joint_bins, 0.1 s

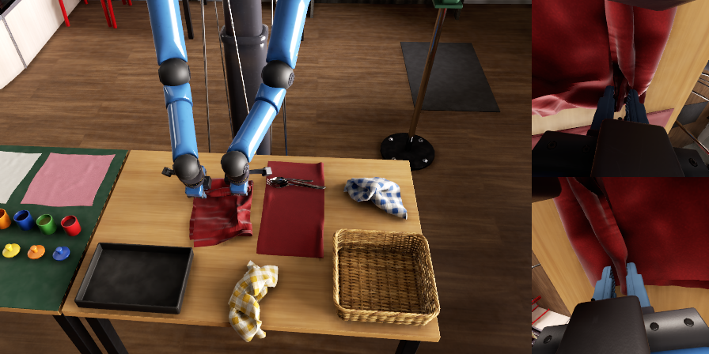R joints -16 25 49 7 -97 -75, 451 -83 29, -41 0 -91, 91 0 -41, 19. L joints -20 23 54 8 -99 -71, 434 52 33, -41 0 -91, -91 0 41, 19. Torso joints 786. Base. Camera 1457 268 1156, -69 -9 -72, -10 99 -3

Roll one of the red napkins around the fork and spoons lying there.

128 128 129 127 128 128 52 128 128 129 127 128 128 51 128 128 128 128
